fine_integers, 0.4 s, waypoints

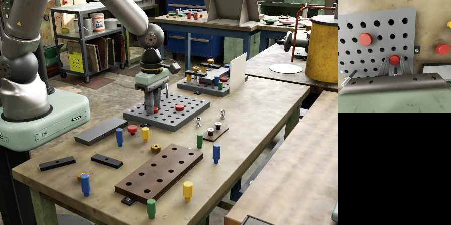R 425 184 34, 0 0 -100, 0 -100 0, 27. Base. Camera 1055 -666 483, -51 76 -40, 83 55 -2
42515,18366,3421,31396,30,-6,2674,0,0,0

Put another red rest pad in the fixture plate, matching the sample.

42529,18397,3405,31390,26,-18,3817,28,-62,0
